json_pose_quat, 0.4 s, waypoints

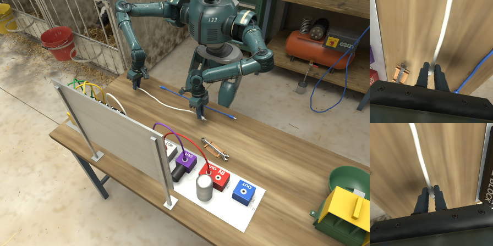R 498 -215 885, 17 -18 -97, 98 -6 18, 14. L 500 214 885, 17 18 -97, -98 -5 -18, 14. Base. Camera 1261 700 1889, -51 -40 -76, -55 83 -6
{"right": {"position": [0.498, -0.215, 0.885], "rotation": [0.125, 0.727, 0.675, 0.000], "gripper": 0.014}, "left": {"position": [0.500, 0.214, 0.885], "rotation": [0.123, -0.723, 0.680, 0.001], "gripper": 0.014}, "base": [0.000, 0.000, 0.000]}

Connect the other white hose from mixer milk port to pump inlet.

{"right": {"position": [0.531, -0.200, 0.936], "rotation": [0.072, 0.767, 0.606, 0.198], "gripper": 0.000}, "left": {"position": [0.533, 0.205, 0.936], "rotation": [0.070, -0.763, 0.611, -0.197], "gripper": 0.000}}
